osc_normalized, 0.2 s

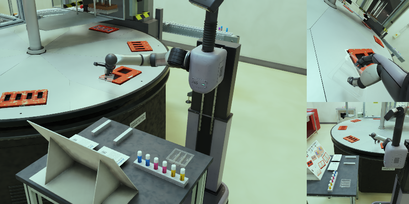R 123 -629 984, 6 -23 -97, -87 -49 7, 33, tips 13 17 104, 20 62 105, 5 62 105, -9 36 48. Base. Camera 1545 567 1791, -76 -45 -47, -52 85 3

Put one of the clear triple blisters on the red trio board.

[-0.276, -0.081, -0.022, -0.004, -0.004, -0.264, 0.55, 0.000, 0.000, 0.000, 0.000, 0.000, 0.000, 0.000, 0.000, 0.000, 0.000, 0.000, 0.000, 0.000, 0.000, 0.000]
